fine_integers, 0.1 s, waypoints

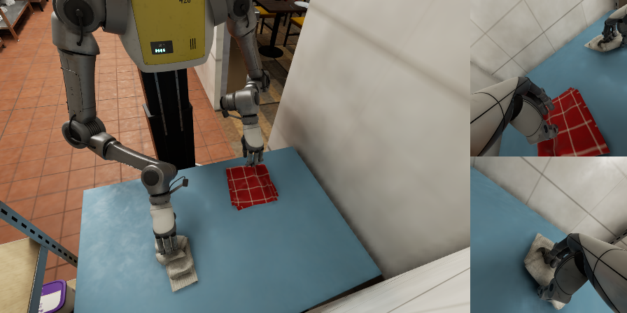R 552 -203 866, 16 -4 -99, 96 -24 16, 45, tips 14 20 134, 24 81 135, 6 81 134, -11 83 131. L 417 161 972, 0 0 -100, -99 14 0, 28, tips 15 -28 134, 25 -73 136, 7 -73 135, -11 -73 132. Base. Camera 872 -219 1642, -54 38 -75, 48 87 10
55229,-20330,86564,23710,18527,1481,4462,1354,1993,13414,2440,8072,13485,631,8078,13443,-1137,8259,13093,41744,16063,97244,20623,-23693,32,2826,1490,-2808,13372,2520,-7252,13554,663,-7256,13531,-1145,-7278,13158,0,0,0

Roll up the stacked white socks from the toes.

55315,-20378,86318,23646,18482,1505,3750,1454,2493,13414,2447,7839,13501,637,7851,13542,-1137,7911,13093,41796,16032,97243,20566,-23735,49,2873,1472,-2845,13378,2527,-7314,13557,665,-7269,13536,-1143,-7281,13155,50,-65,-2
